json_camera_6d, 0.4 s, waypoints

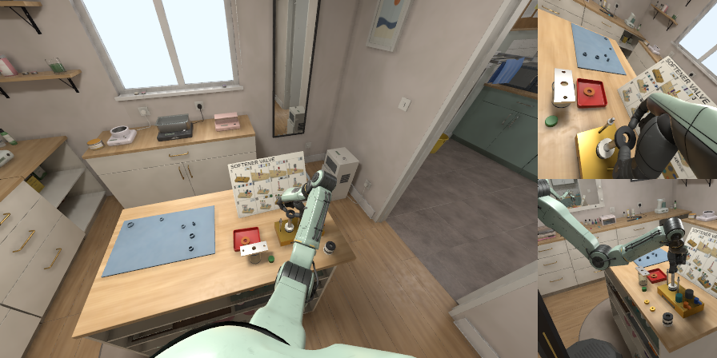R 102 159 874, 7 77 63, -81 -32 49, 22, tips 22 28 129, 23 83 130, 8 54 76, -13 51 67. Camera 860, -1 -75 -67
{"arm": {"position": [0.102, 0.159, 0.874], "rotation": [-0.577, 0.548, -0.606, -0.813, -0.317, 0.487], "gripper": 0.022, "thumb": [0.022, 0.028, 0.129], "index": [0.023, 0.083, 0.130], "middle": [0.008, 0.054, 0.076], "ring": [-0.013, 0.051, 0.067]}}

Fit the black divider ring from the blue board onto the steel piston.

{"arm": {"position": [0.103, 0.181, 0.893], "rotation": [-0.579, 0.551, -0.600, -0.811, -0.312, 0.495], "gripper": 0.007, "thumb": [0.022, 0.033, 0.127], "index": [0.024, 0.078, 0.128], "middle": [0.008, 0.054, 0.076], "ring": [-0.013, 0.051, 0.067]}}
